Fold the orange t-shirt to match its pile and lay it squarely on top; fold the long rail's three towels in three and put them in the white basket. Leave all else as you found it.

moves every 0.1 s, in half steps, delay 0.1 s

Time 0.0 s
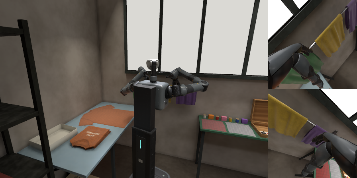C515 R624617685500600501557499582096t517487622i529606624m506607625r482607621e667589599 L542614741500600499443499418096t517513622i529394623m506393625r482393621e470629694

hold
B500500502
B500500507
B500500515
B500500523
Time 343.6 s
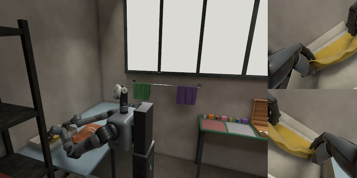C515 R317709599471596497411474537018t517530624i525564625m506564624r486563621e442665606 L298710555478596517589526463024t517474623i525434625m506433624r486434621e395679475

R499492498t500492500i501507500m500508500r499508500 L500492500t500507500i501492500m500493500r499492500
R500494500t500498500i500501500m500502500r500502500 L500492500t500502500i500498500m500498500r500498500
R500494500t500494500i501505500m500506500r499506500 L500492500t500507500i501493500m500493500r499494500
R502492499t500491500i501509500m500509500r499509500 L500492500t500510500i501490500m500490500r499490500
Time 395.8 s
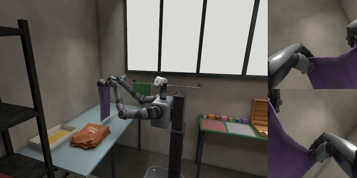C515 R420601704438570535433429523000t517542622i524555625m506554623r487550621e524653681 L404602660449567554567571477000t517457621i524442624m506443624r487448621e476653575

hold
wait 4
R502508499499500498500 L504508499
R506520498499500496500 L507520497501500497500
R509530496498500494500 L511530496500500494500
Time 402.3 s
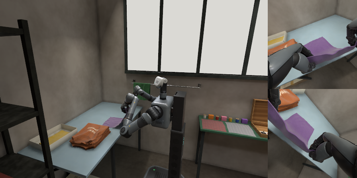C515 R497667675524597506408521532000t517542622i524556625m506554623r487550621e571664708 L481668630530592525592479468000t517457621i524442624m506443624r487448621e482681544

R509500496e504488505 L509500496e493492494
hold
hold
hold
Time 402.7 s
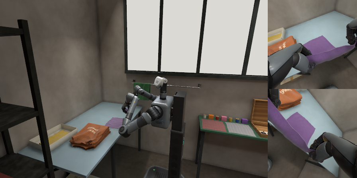C515 R500667674529596503409526532000t517542622i524556625m506554623r487550621e572661710 L484668629534591523591474468000t517457621i524442624m506443624r487448621e480679542

hold
hold
R498500501 L499500503
hold
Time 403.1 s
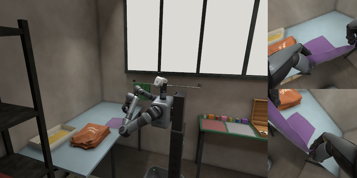C515 R500667674529596503409526532000t517542622i524556625m506554623r487550621e572661710 L483668629534591523591474468000t517457621i524442624m506443624r487448621e480679542

L501500502
hold
hold
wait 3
R502496499e501490504 L500498500e496494495
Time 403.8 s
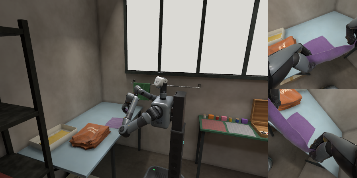C515 R499667674528596503409526532000t517542622i524556625m506554623r487550621e572661710 L483668629534591523591474468000t517457621i524442624m506443624r487448621e480678543

R502492499e503480507 L502494499501500497500e492488490
R504486499e501478508 L502490499e490484491
R504482499499500498500e498476507 L501490497e489482494
R504482499e498474507 L501488497e489482494
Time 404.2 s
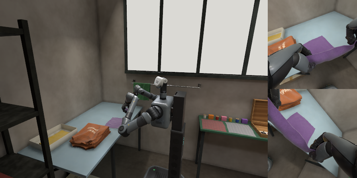C515 R500666674529596503409526532000t517542622i524556625m506554623r487550621e573658711 L484667629535590524591473467000t517457621i524442624m506443624r487448621e479676541

R504484499e500476506 L502488499499498498500e490482495
R502484499e502476506 L502490499e489482494
R502488499499500498500e502478506 L502492499e490484491
Re501488504 Le493490494
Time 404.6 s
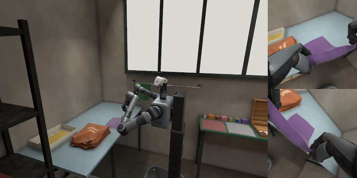C515 R500662674529596503409527532000t517542622i524556625m506554623r487550621e573653712 L484664629536590524591472469000t517457621i524442624m506443624r487448621e476672540

hold
hold
L500498500502500499500
hold
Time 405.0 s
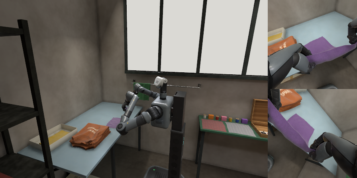C515 R501661674530595503409528532000t517542622i524556625m506554623r487550621e573651713 L484664629536590524591472468000t517457621i524443624m506443624r487448621e475671539

hold
hold
R500508500e507496502 L500510500e499498492
R500516500e515490505 L500518500e499496481
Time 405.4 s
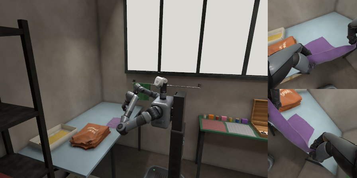C515 R501661674530595503409528532000t517542622i524556625m506554623r487550621e573651713 L484664629536590525591472468000t517457621i524443624m506443624r487448621e475671539

R498524501e522482507 L500526500e496488474
R499530503e524478508 L498532501e495482465
R497536503e524480506 L498538501e498484467
R493540503e516492502 L496540501499500498500e503496473
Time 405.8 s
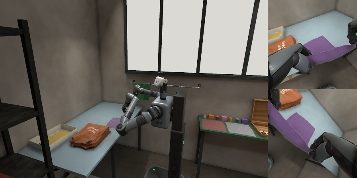C515 R500666674530595503409528532000t517542622i524556625m506554623r487550621e577648714 L484669629536590524591472468000t517457621i524443624m506443624r487448621e475669534

R491540504 L494544502
R490542506497502499500 L491544504
R488542507 L491540504
R487540505 L491538504499500498500
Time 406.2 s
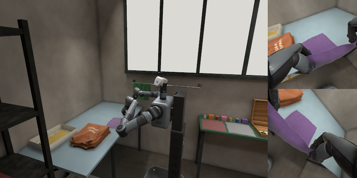C515 R498675675531595502410529532000t517542622i524556625m506554623r487550621e579648714 L483679630537590524590471468000t517457621i524443624m506443624r487448621e476670529

R485538506500500500500 L489538504
R481538507501500497500 L484536504499500498500
R478536509500498496500 L479532506499500498500
R473532508 L478530509499500496500
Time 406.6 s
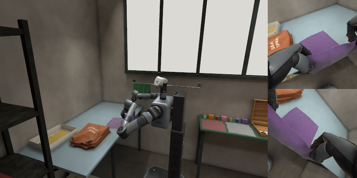C515 R494685677533594502410531532000t517542622i524556625m506554623r487550621e577653713 L480688631538589523590470468000t517457621i524443624m506443624r487448621e478673527

R471530509499500498500 L476528509499500496500
R472530511499500496500 L476526509499500496500
R472532511 L476528509499500496500
R472532511499500496500 L476528509499500496500
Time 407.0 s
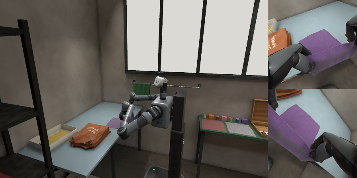C515 R489691679535594501411533531000t517542622i524556625m506554623r487550621e573655712 L475694633541589522589467468000t517457621i524443624m506443624r487448621e478673528

R474532510499500496500 L475528507499500496500
R475532507499500496500 L475530507499498496500
R477532507498500494500 L479530506498500494500
R479528506498500494500 L481526507500500494500
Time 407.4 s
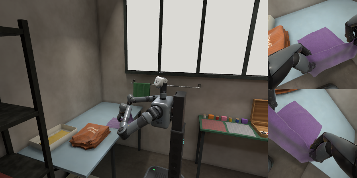C515 R483698681538592500412537531000t517542622i524556625m506554623r487550621e569659710 L469700635544587521588463469000t517457621i524443624m506443624r487448621e479675529

R485522506499500496500 L485520506499500496500
R489516504499500498500 L491516504499500496500
L494508502
R500502500
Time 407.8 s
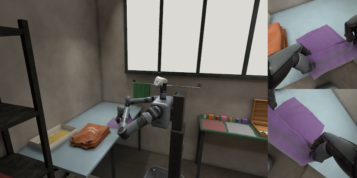C515 R479704682542591498414540530000t517542622i524556625m506554623r487550621e565661708 L466705636548586520586459469000t517457621i524443624m506443624r487448621e479675531

hold
hold
hold
R491508504497502497500 L496506501497500499500
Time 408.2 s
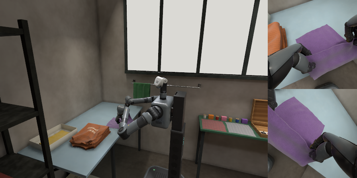C515 R479704682542591498414540530000t517542622i524556625m506554623r487550621e565661708 L466705636548586520586459469000t517457621i524443624m506443624r487448621e479675531

R481516507496502495500 L491514504493502498500
R479518508497502497500 L487518505493502498500
R479520508495502498500 L487516505493502498500
R479518508495500498500 L489514504493504498500
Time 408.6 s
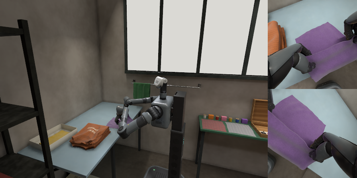C515 R475707683544590495415543530000t517542622i524556625m506554623r487550621e562662707 L464709637549586515585457470000t517457621i524443624m506443624r487448621e478675533

R479518506497500497500 L491516504493504498500
R479518508497502497500 L489516504493502498500
R481516507497502497500 L489514504493502498500
R489508504t502509497i499492497m500499500r500503500 L493508503t501492497i499507497m500503498r500498500
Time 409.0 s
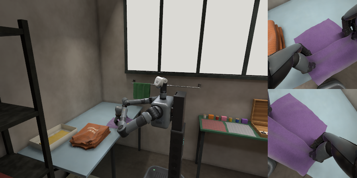C515 R471711685547588492417547530000t517542622i524556625m506554623r487550621e558663704 L461712637550586509584454471000t517457621i524443624m506443624r487448621e477674536

R496500501t501500500i500498499m500502501r499506500 L496500501t500502500i500501499m500499499r499494500
R498496501t500488501i501508499m500509501r499510500 Lt500514502i501493500m500492500r499489500
R498496501t500493502i500503500m500504501r499507500 L500496500t500510502i500497500m500497500r499493500
R498496501t500488501i501508500m500508500r499509500 L498496501t500514502i501491501m500493501r499491500
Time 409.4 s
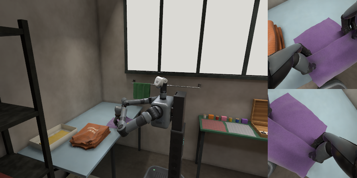C515 R469711686547588491417547530006t517537623i525558624m506559624r487557621e556663704 L461712638551586508584453471008t517464622i525440624m506439624r486440621e477674538

R498496501t500496500i500503500m500502500r500504500 L498496501t500505501i500497501m500498501r500496500
R498496501t500492500i501507500m500507500r499508500 L497496499t500508500i501492500m500492500r499492500
R496496501t500499500i500501500m500501500r500502500 L496494500t500501500i500499500m500498500r500498500
R493492503499500503500t500494500i501506500m500506500r499507500 L491490504497502503500t500506500i501494500m500494500r499494500
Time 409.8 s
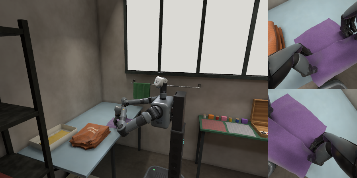C515 R469711686547588491417547530020t517528624i525565625m506565624r486565621e555663704 L460712638551586508584453471024t517473624i525433625m506433624r486432621e477673538

R487488505500500506500t500498500i500502500m500502500r500502500 L485488506496502506500t500502500i500498500m500499500r500499500
R478488509501502508500t500493500i501507500m500508500r499507500 L475486507497502510500t500507500i501493500m500493500r499493500
R469486510501502508500t500498500i500502500m500502500r500502500 L467484508496504512500t500501500i500499500m500499500r500499500
R465486509502500512500t500493500i501506500m500506500r499506500 L463486510495502515500t500506500i501494500m500494500r499494500e487476516
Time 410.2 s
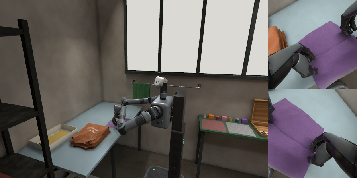C515 R465708687543590491415543530030t517524624i526570625m506570624r485570621e554662703 L455709639546589505586458471033t517478624i526428625m506428624r485428621e475671540

R465490509503498518500t500498500i500501500m500501500r500501500 L459488511496500519500t500502500i500499500m500498500r500499500
R461492511504498522500t500493500i501507500m500507500r499507500 L457490512498498522500t500507500i501493500m500493500r499493500
R459492511504498522500t500498500i500502500m500502500r500502500 L457490510499498524500t500502500i500499500m500499500r500499500
R459492509504498522500t500493500i501507500m500507500r499507500 L454492509497498527500t500507500i501494500m500494500r499494500
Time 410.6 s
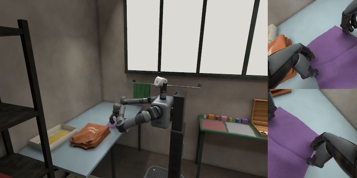C515 R456706690530595494410531530040t517519624i526575625m506575625r485575621e553662703 L446707642532595503591470472043t517483624i526423625m506423625r485423621e473667544

R459494509505498524500t500498500i500501500m500501500r500501500 L457496510497496525500t500502500i500499500m500499500r500499500
R461500511505498524500t500493500i501506500m500506500r499506500e502502499 L457498510499496524500t500507500i501493500m500493500r499493500
R463506510504498522500t500498500i500501500m500501500r500501500 L460504509499496524500t500501500i500499500m500499500r500498500
R467512508503498520500t500493500i501507500m500507500r499507500 L467514508500496522500t500506500i501494500m500493500r499493500
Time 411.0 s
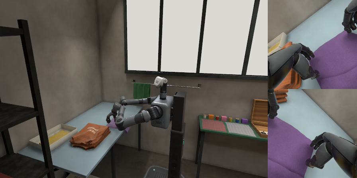C515 R445706692512599498405512529051t517513624i527580625m506580625r484580621e552663702 L434706644512599501596489475054t517488624i527418625m506418625r484418621e472664548

R474522506502498516500t500499500i500502500m500502500r500502500 L471522507498496518500t500502500i500498500m500498500r500499500
R482522505503500514500t500494500i501507500m500507500r499507500 L478522504499498513500t500507500i501493500m500493500r499494500
R489518504502500510500t500490500i501510500m500510500r499510500 L489520504500498511500t500511500i501489500m500490500r499490500
R496510501500500506500t500484500i501515500m500515500r499514500 L496512501t500516500i501487500m500485500r499485499
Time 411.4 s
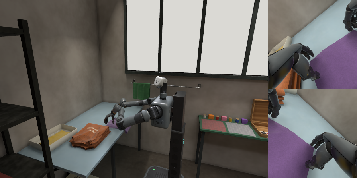C515 R440710694502600500404502529060t516509624i527585625m506585625r484585621e553666701 L429711645502600500597498477063t517493624i527413625m506413625r484414622e473665550

Rt500482499i502516500m500517500r499516500 Lt500517498i501487500m500483500r499484499
Rt501485498i501513499m500515500r499514500 Lt501513498i501491500m500487500r499490500
Ri501508498 Li501492498r499494500
Lt500503499r500496500
